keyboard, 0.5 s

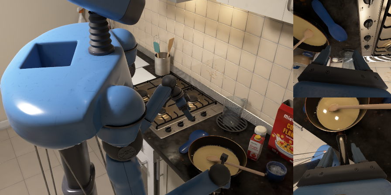R 271 960 799, 14 84 53, 97 0 -25, 56. L 208 899 1217, 49 87 2, -4 0 100, 70. Base. Camera 1066, -1 55 84, 100 2 0

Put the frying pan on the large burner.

R> d5 f27 w18
